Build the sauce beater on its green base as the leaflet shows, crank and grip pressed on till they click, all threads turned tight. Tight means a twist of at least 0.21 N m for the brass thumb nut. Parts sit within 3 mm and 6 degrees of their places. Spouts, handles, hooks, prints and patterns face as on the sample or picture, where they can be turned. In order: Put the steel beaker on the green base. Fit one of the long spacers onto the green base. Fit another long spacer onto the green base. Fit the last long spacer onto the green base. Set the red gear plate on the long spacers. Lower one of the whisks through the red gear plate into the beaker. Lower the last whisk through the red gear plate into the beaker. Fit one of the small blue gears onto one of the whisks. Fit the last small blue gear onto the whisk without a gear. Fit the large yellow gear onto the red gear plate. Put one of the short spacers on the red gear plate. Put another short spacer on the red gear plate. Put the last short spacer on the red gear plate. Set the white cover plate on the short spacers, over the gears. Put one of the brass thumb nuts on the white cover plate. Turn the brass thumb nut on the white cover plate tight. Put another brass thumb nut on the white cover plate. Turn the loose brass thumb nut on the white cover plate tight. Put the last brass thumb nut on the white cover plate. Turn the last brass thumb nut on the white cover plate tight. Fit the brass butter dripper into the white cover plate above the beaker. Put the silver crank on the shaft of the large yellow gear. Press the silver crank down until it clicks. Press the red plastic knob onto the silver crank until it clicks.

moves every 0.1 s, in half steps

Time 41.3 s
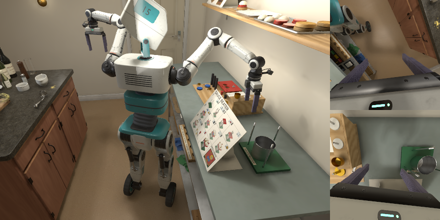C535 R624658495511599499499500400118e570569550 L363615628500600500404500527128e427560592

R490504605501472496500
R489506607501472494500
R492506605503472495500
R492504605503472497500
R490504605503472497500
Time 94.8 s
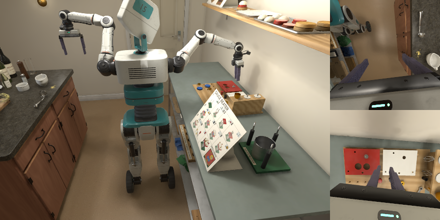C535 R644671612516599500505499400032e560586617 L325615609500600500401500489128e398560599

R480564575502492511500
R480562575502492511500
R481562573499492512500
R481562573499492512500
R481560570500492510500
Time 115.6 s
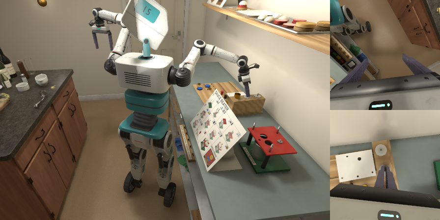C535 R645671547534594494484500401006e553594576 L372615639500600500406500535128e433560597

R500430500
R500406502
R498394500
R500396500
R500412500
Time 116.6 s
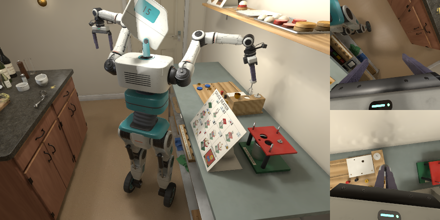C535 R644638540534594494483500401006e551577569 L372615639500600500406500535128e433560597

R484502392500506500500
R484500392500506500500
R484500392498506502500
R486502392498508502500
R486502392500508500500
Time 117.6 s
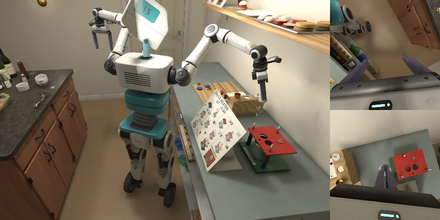C535 R635638477533594490471500404006e567564542 L372615639500600500406500535128e433560597

R486502392500508500500
R484502392500508500500
R485504394498506500500
R486506402498506500500
R490506427
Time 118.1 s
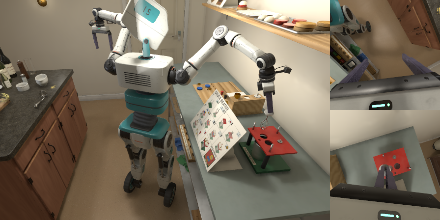C535 R631639450532594489466500406006e575562521 L372615639500600500406500535128e433560597

R493504454
R498502477498502498500
R499500492
hold
hold
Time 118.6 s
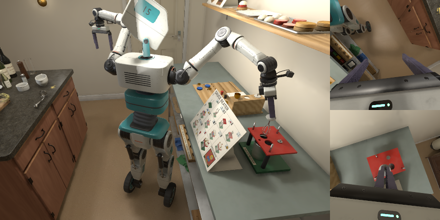C535 R630640441532594487464500407006e577563516 L372615639500600500406500535128e433560597

hold
R500500500
R500506500
R500516500
R500528500
R498538500
R498548500
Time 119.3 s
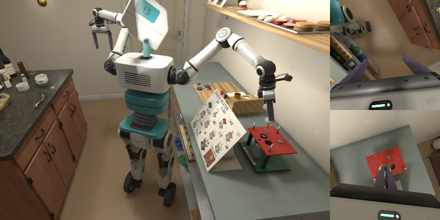C535 R630646441532594488464500407006e578564516 L372615639500600500406500535128e433560597

R500560500
R500570500
R502576500
R500570502
R500556502e521526495
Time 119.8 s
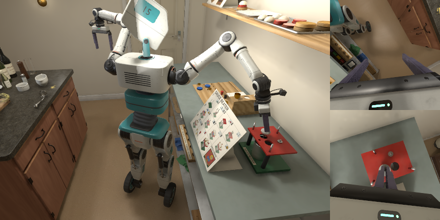C535 R630665441532594488464500407006e582568511 L372615639500600500406500535128e433560597

R500538502e522526502
R498526500
R498514500
R500506500
hold
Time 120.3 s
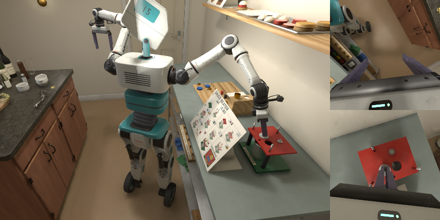C535 R630671441532594487464500407006e585571511 L372615639500600500406500535128e433560597

hold
hold
hold
R500500500500500500512
hold
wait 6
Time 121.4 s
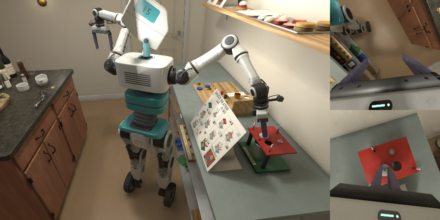C535 R630671441532594487464500407018e585571511 L372615639500600500406500535128e433560597

R500482500500500500508
R500464502
R504452513
R510452528
R519466556
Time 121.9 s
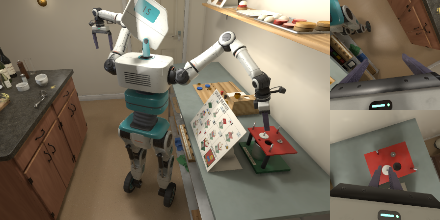C535 R631661446532594487464500407026e582569516 L372615639500600500406500535128e433560597

R527486584500500498500
R532498599499500496500
R533502603499500496500
R533504603499500496500
R533504603
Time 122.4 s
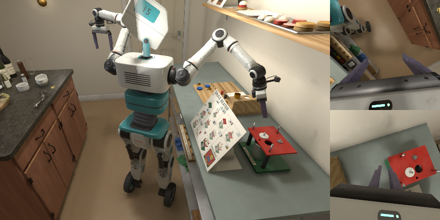C535 R640661473536592486464500407026e576569537 L372615639500600500406500535128e434560597

R533504603500500498500
R534504601499500496500
R534504601
R533502603501498496500
R533504603501498496500
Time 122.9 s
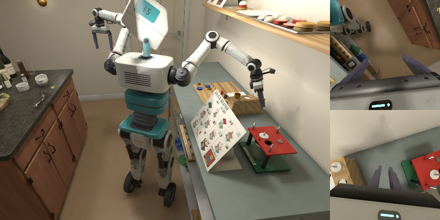C535 R650662502539591485464500407026e569576556 L372615639500600500406500535128e434560597

R533504603499500496500
R533504603
R533504603501500496500
R534504601501500496500
R532502601499498496500
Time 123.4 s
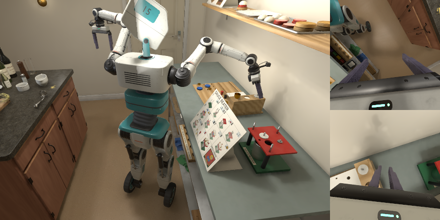C535 R658663528541590484464500407026e563588568 L372615639500600500406500535128e433560597

R532502599
R531504594501500496500
R525502571
R515500545500500498500
R507500521
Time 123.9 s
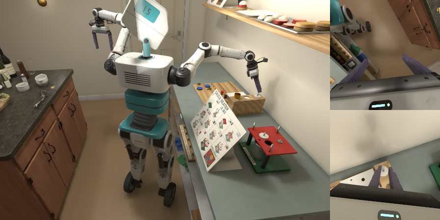C535 R665663550543588483464499407026e562597573 L372615639500600500406500535128e433560597

R503500507
hold
hold
R500508498
R502518498
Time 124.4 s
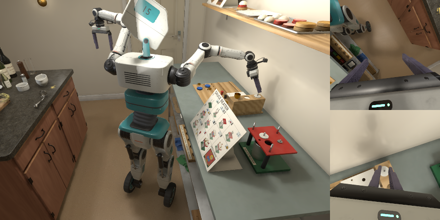C535 R665665550544588483464500407026e562597573 L372615639500600500406500535128e433560597

R502530498
R500536500
R500532500
R500520500
R500510500
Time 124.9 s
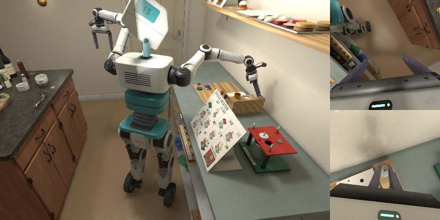C535 R665672550544588483464500407026e563601573 L372615639500600500406500535128e433560597

R500504500
hold
hold
R500500500500500500474
hold
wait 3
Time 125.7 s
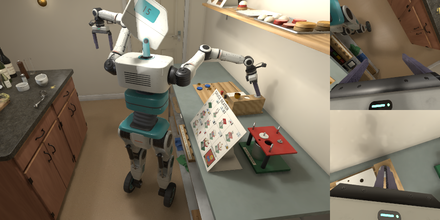C535 R666672550544588483464500407008e563601573 L372615639500600500406500535128e433560597

hold
hold
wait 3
R500484500
R500464500
R500434500
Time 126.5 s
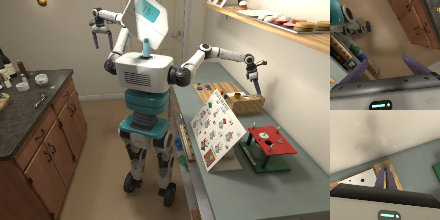C535 R666667550543588483464500407007e562600573 L372615639500600500406500535128e433560597

R500410500
R498400500e494450485
R498400498
R497412491
R495432479500502500500
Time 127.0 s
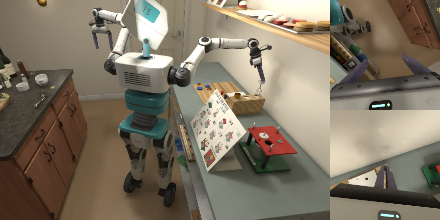C535 R665641549543588483464500407007e561588569 L372615639500600500406500535128e433560597

R488460451500504500500
R480482424500508500500
R475492409500510500500
R472492402498510500500
R472494400498510500500
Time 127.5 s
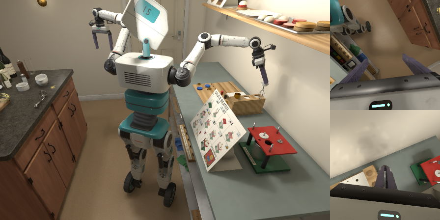C535 R659636526542588480457500410007e560581566 L372615639500600500406500535128e433560597

R472494398500510500500
R470494398500510500500e507470473
R472494398498510500500e509472471
R472492398498512500500e513476470
R472494400500512502500
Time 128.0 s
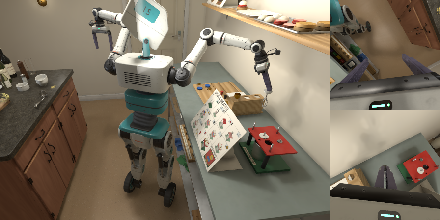C535 R652635500541588476449500414007e562573559 L372615639500600500406500535128e433560597

R470494400500510502500
R470494398498510500500
R472492398498510500500
R472492400500510500500
R472494400500510500500
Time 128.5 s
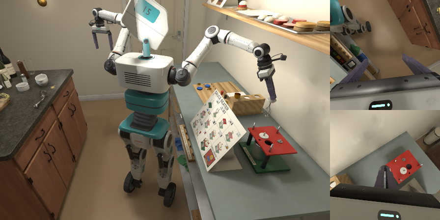C535 R643633469537589472440500420007e568567546 L372615639500600500406500535128e433560597

R472494400498510500500
R472494400498510500500
R472494400500512500500
R472494402500512500500
R475498409498508500500
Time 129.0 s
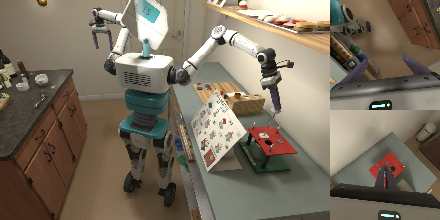C535 R636632444535589469433500426007e574563529 L372615639500600500406500535128e433560597

R478518423498508500500
R482536438498508500500
R487536455
R492526472
R494514485500502500500
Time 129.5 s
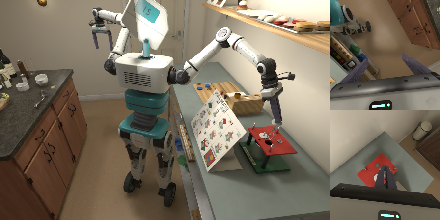C535 R631639428533588467430500429007e578564518 L372615639500600500406500535128e433560597

hold
R500500500
hold
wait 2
R500512500
R500524498
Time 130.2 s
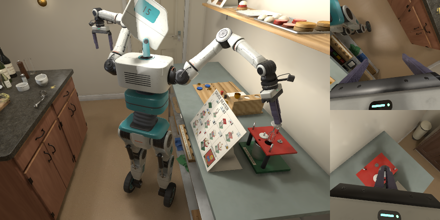C535 R631641428533588467429500429007e578564517 L372615639500600500406500535128e433560597

R502534498
R502540498
R500554500e503502484
R498566500e506502479
R500574500e510510477
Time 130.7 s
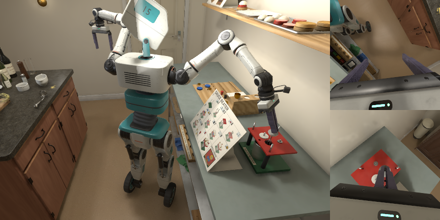C535 R631656428533588467429500429007e580566513 L372614639500600500406500535128e433560597

R500574502e517520483
R500562502e522526489
R500548500e516520490
R500532500e512514492
R498520500e509510497
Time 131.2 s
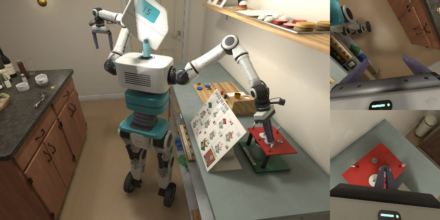C535 R631670428533588467429500429007e584571510 L372614639500600500406500535128e433560597

R500508500e506506501
Re502502500
R500500500
hold
R500500500500500500512
R500500500
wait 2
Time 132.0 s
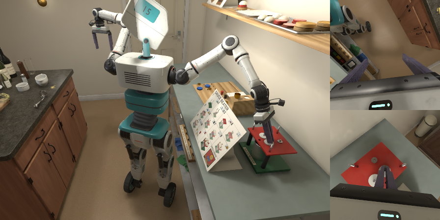C535 R631671428533588467429500429012e585572510 L372615639500600500406500535128e433560597

hold
hold
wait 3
Re490488488
Re483480479
R500496500500500498540
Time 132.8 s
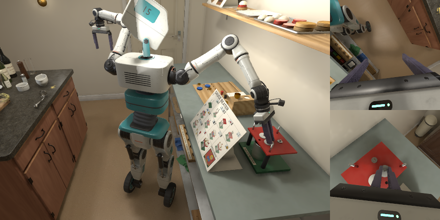C535 R631671428533588467429500429019e583570507 L372615639500600500406500535128e433560597

R500482500500500500540
R500466502500500500540e503504531
R498452514500498500540e501502543
R493450531502492502521e486486544
R484462560504486503500
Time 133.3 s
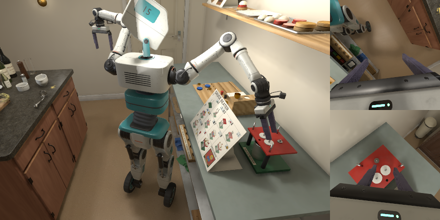C535 R630661431534589468431500427065e581568515 L372614639500600500406500535128e433560597

R478480585503480505500
R475486601503478507500
R474488605505476507500
R474492605505476507500
R472496605505476507500
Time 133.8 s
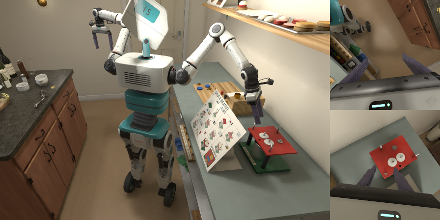C535 R624657455535591477446500416065e569559531 L372615639500600500406500535128e434560597

R472508605505476507500
R475520603505476507500
R475526603505476507500
R473526603503478507500
R473524603503478507500
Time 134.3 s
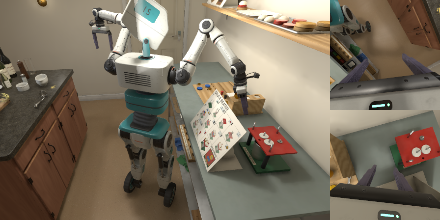C535 R616662487533594488468499405065e555557544 L372615639500600500406500535128e433560597

R473524603503476509500
R473526601503476509500
R473526601503476507500
R473524603503476507500
R473524603503478507500e457510529
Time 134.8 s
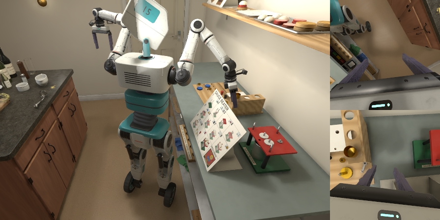C535 R609669516529596496491499400065e542559557 L372615639500600500406500535128e433560597

R471526601503478509500e461504518
R471524601501476508500e462506520
R473524601501476506500e461514526
R473524601501476506500
R473524603501476508500
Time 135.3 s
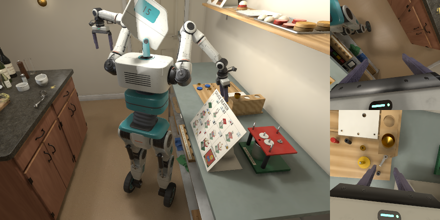C535 R601676544522597502513499401065e531564564 L372615639500600500406500535128e433560597

R471524601501476508500
R471524599501478506500e480512513
R471524601501478506500e491502503
R473524601499476508500e500502502
R473524599499476508500e506506503
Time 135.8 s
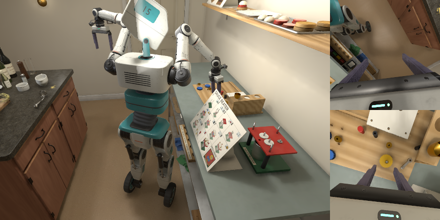C535 R593683572515599504535499406065e525568569 L372615639500600500406500535128e433560597

R473524599499476506500e505512509
R473524599499476506500e505520517
R471524601499478506500e505526521
R471524601499478506500e507532521
R473524599497476506500
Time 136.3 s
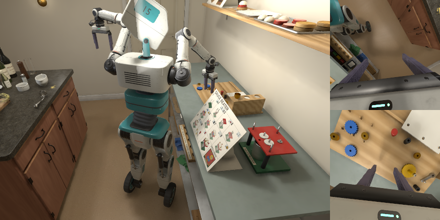C535 R586689597509600504553499415065e526575574 L372615639500600500406500535128e433560597

R474524597497476506500
R471524599497476506500
R471524599497478506500e505564529
R474524597497478506500
R477522589499480504500e514568523
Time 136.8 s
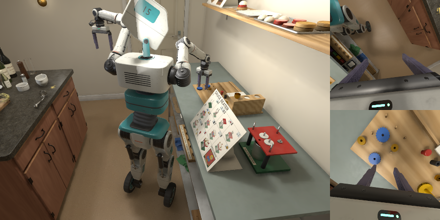C535 R577696627502600500572499431065e528592582 L372615639500600500406500535128e433560597

R485516566500484502500e510558516
R489508543500490502500e505542509
R495502519e501520504
R499500506502498500500
hold
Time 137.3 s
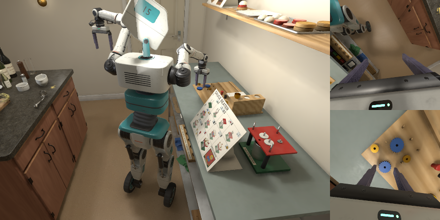C535 R574699637500600499578499437065e529602585 L372615639500600500406500535128e433560597

hold
R500514502
R502526502
R502530500
R502526502
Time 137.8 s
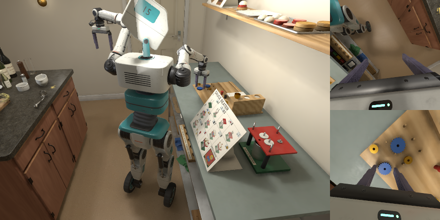C535 R575703637500600500578500437065e530605585 L372615639500600500406500535128e433560597

R500516502
hold
hold
R500500500500500500460
R500500500500500500460
R500500498500500500460
